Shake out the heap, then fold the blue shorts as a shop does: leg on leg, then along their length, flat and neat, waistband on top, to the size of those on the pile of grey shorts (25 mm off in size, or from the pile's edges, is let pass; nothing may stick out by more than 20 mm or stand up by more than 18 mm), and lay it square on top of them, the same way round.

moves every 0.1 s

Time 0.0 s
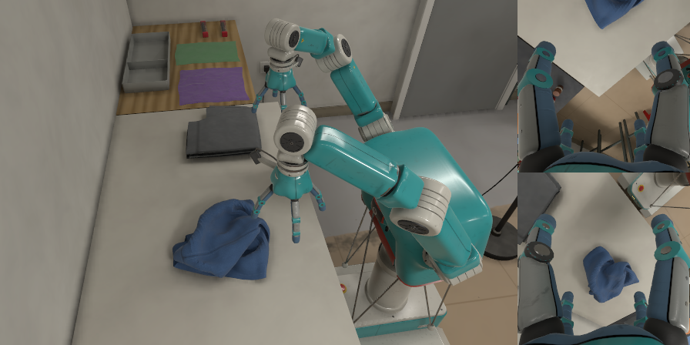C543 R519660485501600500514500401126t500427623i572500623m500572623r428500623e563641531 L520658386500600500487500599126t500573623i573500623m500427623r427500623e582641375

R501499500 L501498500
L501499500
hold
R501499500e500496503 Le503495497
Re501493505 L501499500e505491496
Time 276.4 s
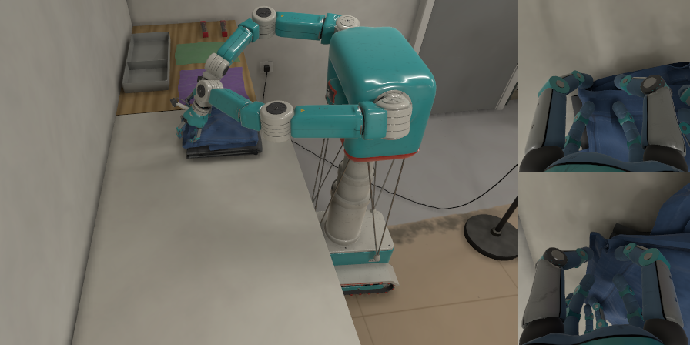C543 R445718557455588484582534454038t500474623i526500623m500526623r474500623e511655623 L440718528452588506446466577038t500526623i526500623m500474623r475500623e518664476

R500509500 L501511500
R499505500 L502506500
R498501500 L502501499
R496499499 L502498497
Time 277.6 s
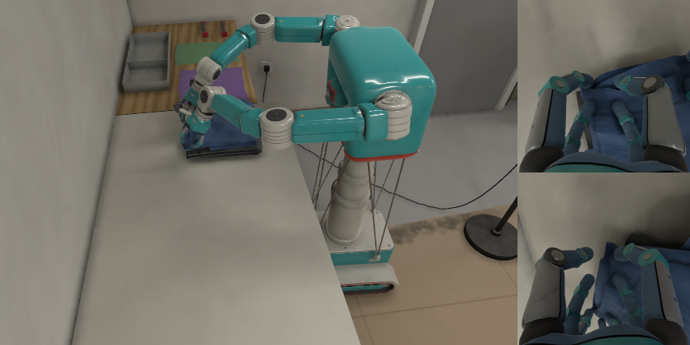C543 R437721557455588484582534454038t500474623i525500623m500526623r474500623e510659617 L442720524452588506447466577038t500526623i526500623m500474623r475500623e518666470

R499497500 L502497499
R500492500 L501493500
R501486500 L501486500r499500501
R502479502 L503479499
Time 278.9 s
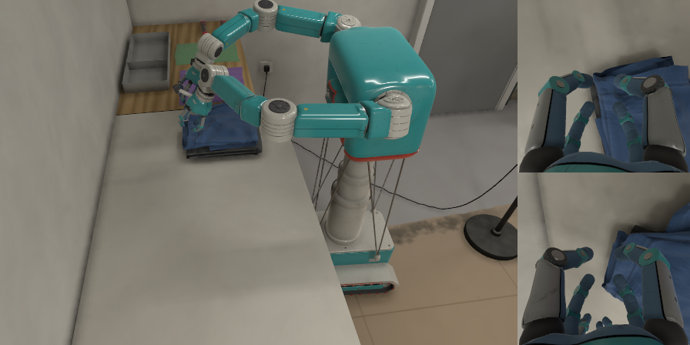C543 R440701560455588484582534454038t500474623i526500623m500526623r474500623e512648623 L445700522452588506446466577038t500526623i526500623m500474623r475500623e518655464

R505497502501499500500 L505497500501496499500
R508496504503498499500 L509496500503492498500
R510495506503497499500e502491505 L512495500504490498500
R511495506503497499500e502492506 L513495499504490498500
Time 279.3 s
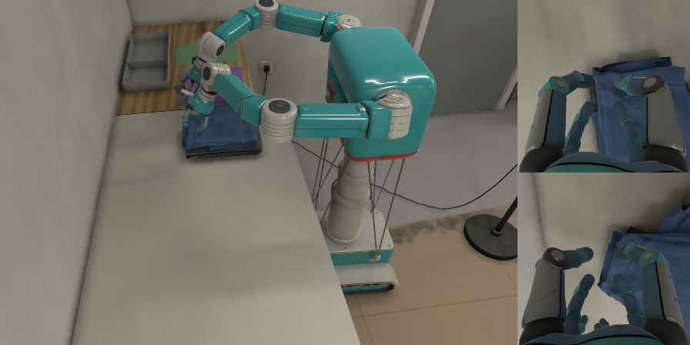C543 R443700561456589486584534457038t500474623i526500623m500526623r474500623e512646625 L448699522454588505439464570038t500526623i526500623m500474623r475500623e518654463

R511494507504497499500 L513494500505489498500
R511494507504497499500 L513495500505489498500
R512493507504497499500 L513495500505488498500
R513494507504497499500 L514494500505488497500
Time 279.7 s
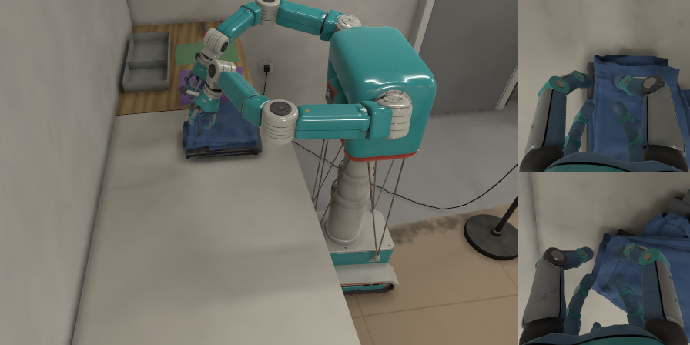C543 R447698564458590489586536463038t500474623i526500623m500526623r474500623e513643628 L454698521455589504427461556038t500526623i526500623m500474623r475500623e519654461

R513494508504496498500 L515494500505488497500
R513494508505496498500 L515494500505487497500
R513493507505497499500 L515494499506487497500
R513493507504497499500 L515494499506487498500
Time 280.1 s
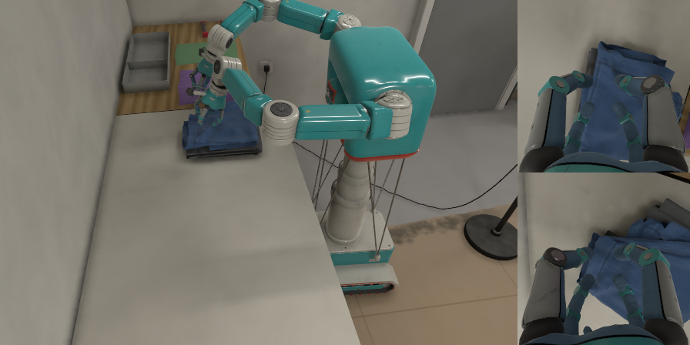C543 R453696568460591493588536470038t500474623i526500623m500526623r474500623e515640631 L460696521459591503416461538038t500526623i526500623m500474623r475500623e519653458

R513494508504496499500 L515494499505488498500
R512494508504496499500 L514494500505488497500
R512494507504497498500 L514494500505488497500
R512494506504497498500 L513495500505488497500
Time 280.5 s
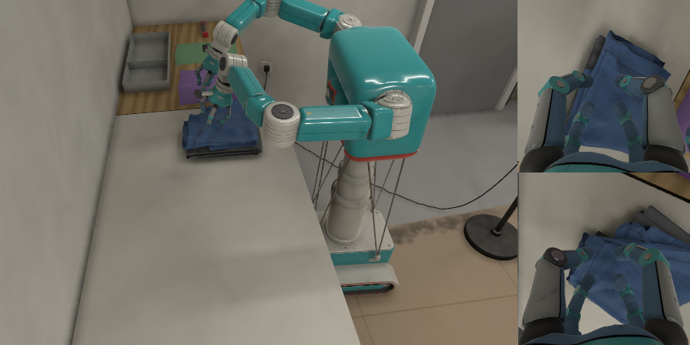C543 R458694571462593496590536477038t500474623i526500623m500526623r474500623e517638634 L466694521461592503410461519038t500526623i526500623m500474623r475500623e519653456

R512494506504497499500 L513495500505489498500
R511495507504497499500 L513495500504490498500
R510495506504497499500 L512495500504490498500
R509495505503498499500 L510496500504491498500
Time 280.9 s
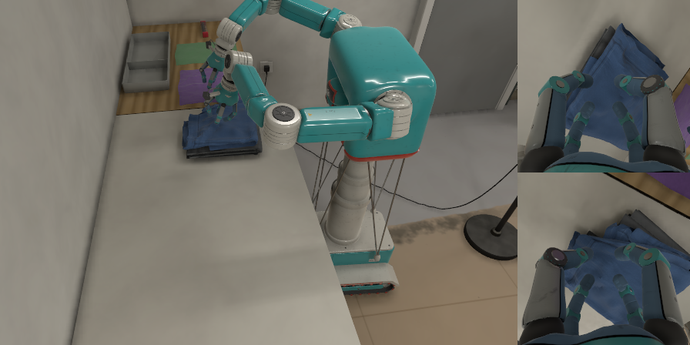C543 R462692574464593500592535483038t500474623i526500623m500526623r474500623e518636636 L471692521464593503407464502038t500526623i526500623m500474623r475500623e520653455

R506496503 L506497500502495499500
hold
L501498500500500500500
hold
Li501500500r499500501
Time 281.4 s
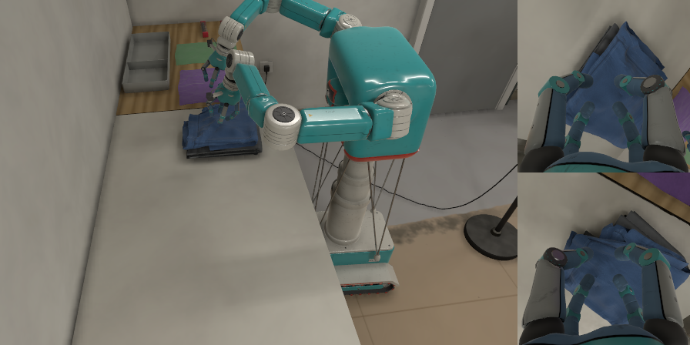C543 R463692574465594501592535484038t500474623i526500623m500526623r474500623e518635637 L472692521465593504407465497038t500526623i526500623m500474623r475500623e520653454

Lt500507502i511500502m500493502r489500503
Lt500521504i530500503m500478504r465500503
Lt500536503i550500497m500463502r444500493
Lt500536499i553500488m500461498r442500484
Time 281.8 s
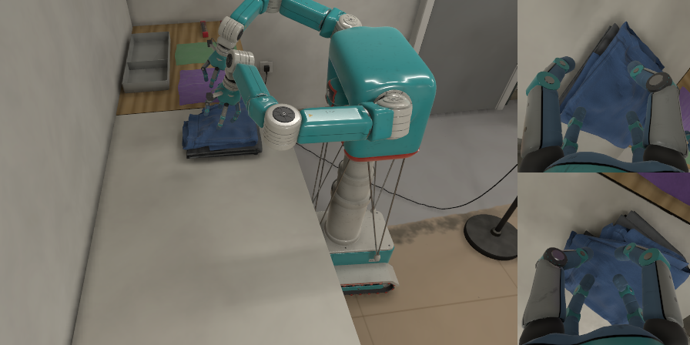C543 R463692574465594501592535484038t500474623i526500623m500526623r474500623e518635637 L472692521465593504407465497090t500552628i561500626m500449628r435500625e520653454

Lt500527496i538500487m500471496
Lt500515496i520500490r480500488
Li511500493m500494498r492500493
Li509500493
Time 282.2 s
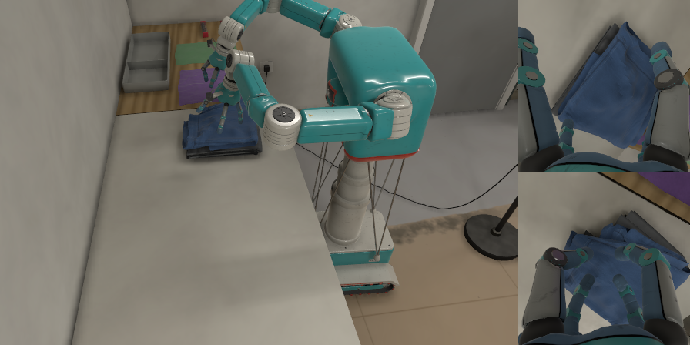C543 R463692574465594501592535484038t500474623i526500623m500526623r474500623e518635637 L472692521465593504407465497126t500573623i591500613m500428624r406500610e520653454

Rt500499500
Rt500493502i509500502m500507502r490500502
Rt500478504i532500503m500522504r468500503 Lt500499500
Rt500464502i553500496m500537502r447500495
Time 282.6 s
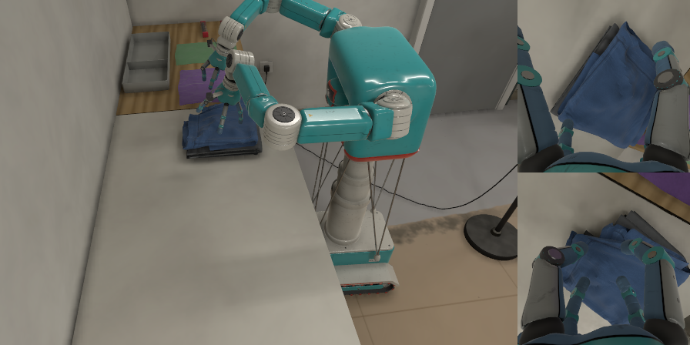C543 R463692574465594501592535484064t500461627i543500627m500538626r457500627e518635637 L472692521465593504407465497126t500573623i596500609m500427623r404500608e520653454

Rt500464499i558500485m500539498r442500485
Rt500472496i543500482m500528496r457500482
hold
Ri510500492m500506498
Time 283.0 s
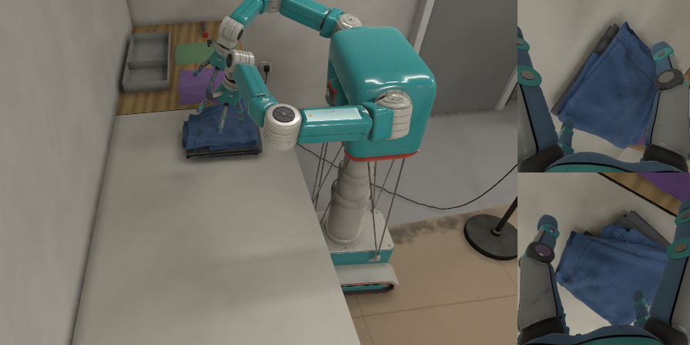C543 R463692574465594501592535484126t500428624i594500611m500571624r406500611e518635637 L472692521465593504407465497126t500572623i596500609m500427623r404500608e520653454

Rr496500497
R502499500t500505500m500496500 L502498500t500496500m500504500
R507500501500500499500t500513500m500488500 L506499501500500499500t500488500m500512500
R512501501500500498500 L511500503500499498500t500488500
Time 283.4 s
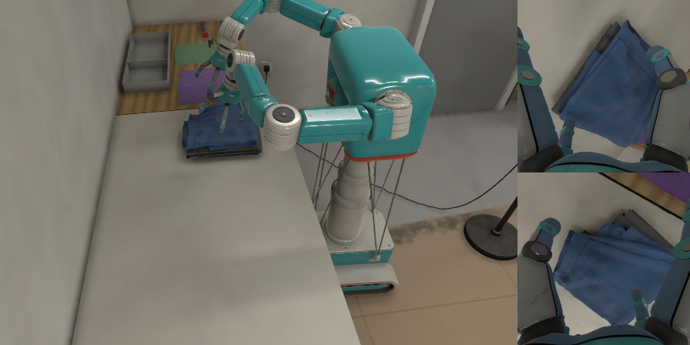C543 R465692574466594501593534484115t500435624i596500608m500564624r404500608e519635637 L473692521466594504406466497116t500565624i596500609m500435624r404500608e520653454

R515501501500501498500t500510499m500490499 L514502504500499498500t500490499m500510499
R515501502500502498500t500507499m500490499 L514502504499499497500t500493499m500510499
R515502502500501497500t500505500m500489500 L514502503499499497500t500495500m500511500
R515503501500501497500t500505500m500488500 L514502504500499497500t500495500m500512500
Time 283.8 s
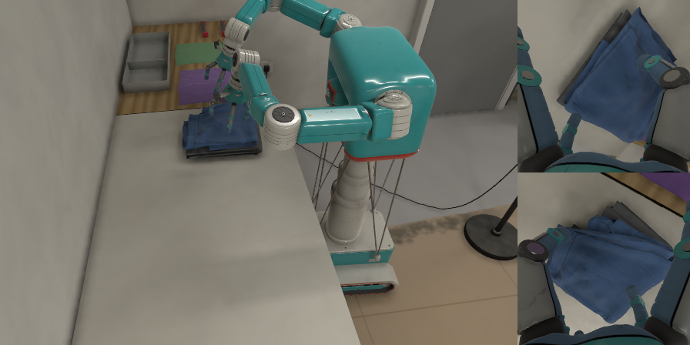C543 R471693575469595501594531483094t500444623i596500608m500552623r404500609e520635639 L479694523469595502405469495095t500555623i596500609m500448623r404500608e520654455

R516503501500502497500t500506500m500487500 L515503504500499497500t500495500m500512500
R516504501500502497500t500507500m500488500 L514504504499499497500t500493500m500512500
R516504502500501496500t500508500m500494500e502497502 L515505504499499497500t500492500m500512500
R516505502500501496500t500508500m500495500 L515505504500499497500t500492500m500505500
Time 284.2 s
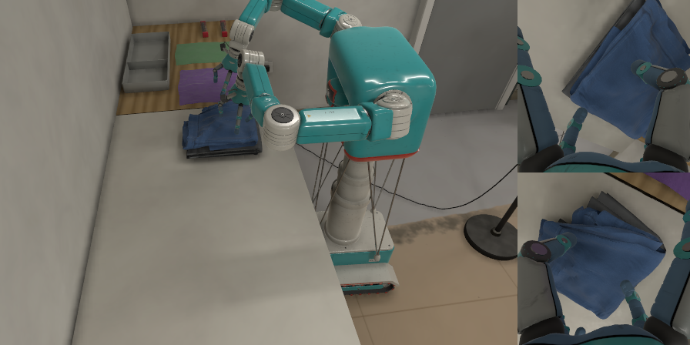C543 R478696576474597502595526480074t500453623i596500608m500540623r404500609e520635640 L485696525473596501404474494073t500547623i596500609m500461623r404500608e519655456

R516504500500501497500t500508500m500496500 L515505504500499497500t500492500m500505500
R516505500500502497500t500509500 L514505504499499496500t500491500m500504500
R516506501500502497500t500507499i500500501m500488498r501500501 L514505504499498496500t500497500m500506499
R515506501500502496500t500502500m500499500r500500499 L514506504500498497500t500488498i498500501m500521494r501500501
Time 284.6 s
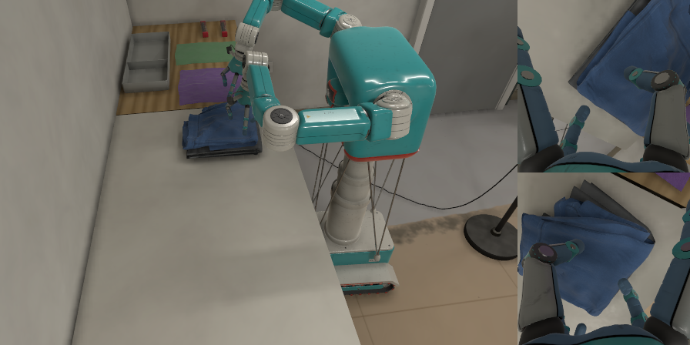C543 R485699576479598502595521478058t500462623i597500608m500533622r404500609e521635642 L491699526479598500403479492060t500539623i596500609m500466623r404500608e519656457

R515506501500502496500t500508499m500490498r501500500 L514506504500499497500t500497500i500500499m500502500r499500500
R515506501500501497500t500501501m500504501r499500499 L513506504499499496500t500487497i498500501m500513496r501500501
R514507501500501497500r497500497 L512507504499499496500t500501501i502500498m500490502r499500500
R513507501500502496500t500497500m500506501r497500497 L512507504499499497500i501500500
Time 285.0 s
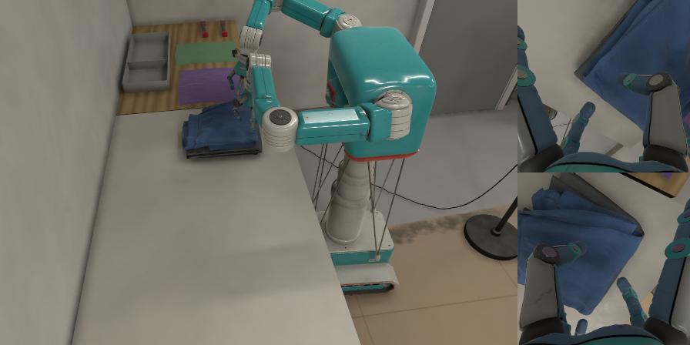C543 R491702576484599503596516476057t500464623i596500609m500534623r406500610e521636643 L496702528484599499402484491045t500531622i595500609m500473621r404500609e519658458

R513507500501502496500r497500497 L511508503500499497500
R512508500501501497500i500500499r498500498 L510509503500499498500i501500500m500495501
R510510499r498500498 L508511503
R507513499i501500499 L506512503
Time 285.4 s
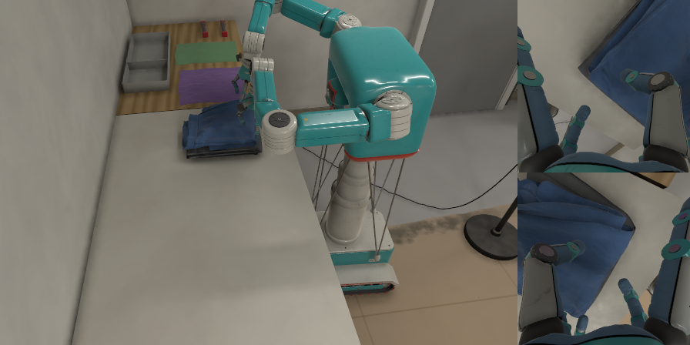C543 R495707576487599504596513474060t500463623i594500611m500536623r406500611e520638642 L500707529486599498402486489055t500534623i596500609m500466623r403500608e519661459

R506514499i503500497 L505513503
R506514498i503500497r498500498 L504513503
R505514498i503500497 L504513502
R504514499r498500498 L503513501
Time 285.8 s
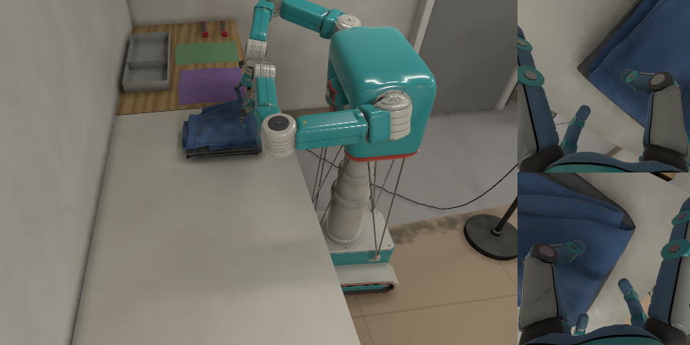C543 R497713575488599504596513475060t500463623i594500611m500536623r407500612e519641642 L501713530486599499402486489055t500534623i595500610m500466623r403500608e519665460

R502513500r498500498 L502513501
R502513500r498500498 L502512501
R501512500r496500496 L501511500
R501512500 L501511500
